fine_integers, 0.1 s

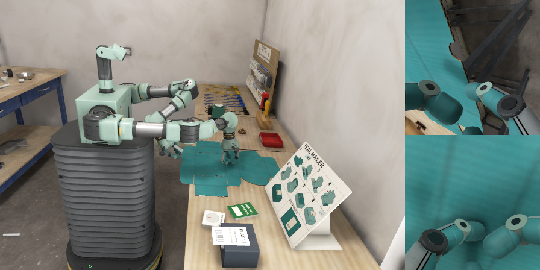R 635 -15 13, 16 -3 -99, -95 27 -16, 13, tips 0 5 142, 17 10 109, -17 9 109. L 357 31 21, 56 20 -81, -76 -27 -59, 9, tips 0 0 147, 16 -9 108, -16 -9 108. Base. Camera 422 -1215 721, 4 91 -42, 100 -2 6
63454,-1494,1330,-18318,24127,-1863,1309,0,533,14156,1665,958,10870,-1661,945,10852,35682,3054,2081,-21084,14920,-4888,915,0,-35,14665,1618,-936,10833,-1612,-945,10820,0,0,0

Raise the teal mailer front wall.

62803,-1357,-844,-18413,24300,-1720,1418,0,-729,15126,1675,959,10876,-1627,931,10898,35789,3067,2077,-21093,14924,-4873,924,0,-17,14673,1625,-946,10825,-1620,-956,10812,-11,8,1
